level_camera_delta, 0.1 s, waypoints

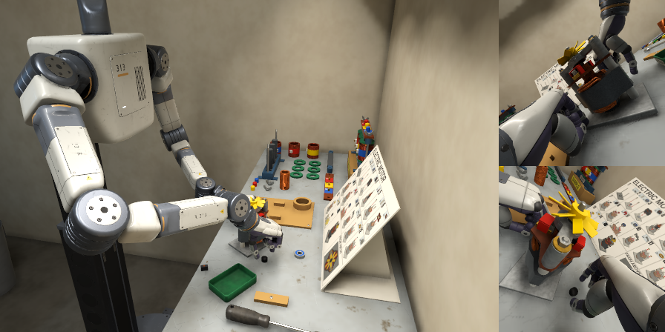R 39 610 806, 3 100 2, 85 -4 52, 23, tips 15 19 125, 15 71 125, 6 43 74, -10 40 63, -22 39 59. L 22 625 961, 58 78 -25, -71 63 31, 0, tips 21 -44 81, 19 -47 124, 6 -44 75, -10 -40 66, -22 -39 59. Base. Camera 644, 0 39 92, 100 1 0

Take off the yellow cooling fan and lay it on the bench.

R501492500500499500497t500504500i500500500m500500500r500500502l500500500 L500510501502500502500t500500500i501510496m500500500r500500500l500500501 B500500500
